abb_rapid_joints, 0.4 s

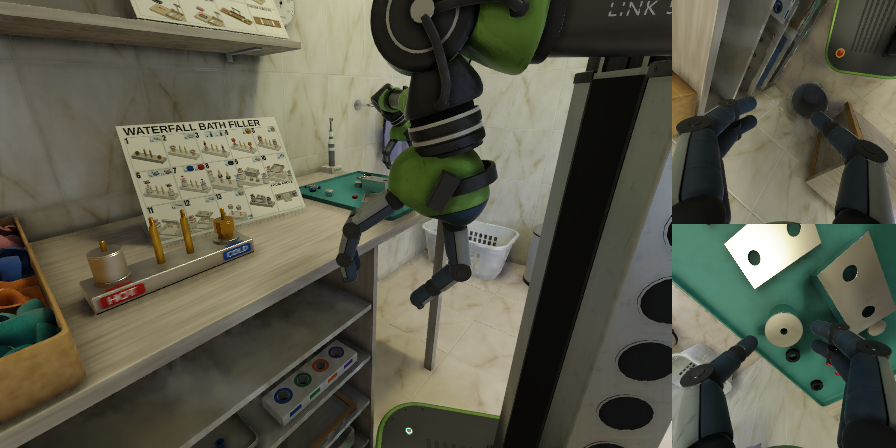R joints 64 13 79 -38 -92 -91, 226 -670 82, 3 1 -100, 90 43 3, 59, tips 0 -38 145, 12 37 146, -12 38 146. L joints 0 -44 136 0 -110 0, 209 219 133, 38 0 -93, -93 0 -38, 60, tips 0 39 145, 12 -38 146, -12 -38 146. Torso joints 768. Base. Camera 193 521 314, 21 -91 -36, -98 -22 -2
T_ROB_R: MoveAbsJ [64.2,13.4,78.7,-38.3,-91.7,-91.0], vmax, fine, tool0;
T_ROB_R: g_MoveTo 58.7;
T_ROB_R: Set_thumb [0.0,-38.2,144.9];
T_ROB_R: Set_index [11.5,37.4,146.4];
T_ROB_R: Set_middle [-11.5,37.9,146.3];
T_ROB_L: MoveAbsJ [0.1,-43.9,135.7,0.1,-109.7,-0.3], vmax, fine, tool0;
T_ROB_L: g_MoveTo 59.6;
T_ROB_L: Set_thumb [0.0,38.9,145.2];
T_ROB_L: Set_index [11.5,-37.8,146.5];
T_ROB_L: Set_middle [-11.5,-37.8,146.5];
Set_torso [767.5];
Set_base [0.0,0.0,0.0];

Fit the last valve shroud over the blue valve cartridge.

T_ROB_R: MoveAbsJ [64.0,14.0,73.6,-38.3,-88.7,-87.8], vmax, fine, tool0;
T_ROB_R: g_MoveTo 59.2;
T_ROB_R: Set_index [11.5,37.6,146.5];
T_ROB_R: Set_middle [-11.5,38.0,146.4];
T_ROB_L: MoveAbsJ [0.0,-43.9,135.7,0.1,-109.7,-0.2], vmax, fine, tool0;
T_ROB_L: g_MoveTo 60.5;
T_ROB_L: Set_thumb [0.0,39.3,145.1];
T_ROB_L: Set_index [11.5,-38.6,146.5];
T_ROB_L: Set_middle [-11.5,-38.6,146.5];
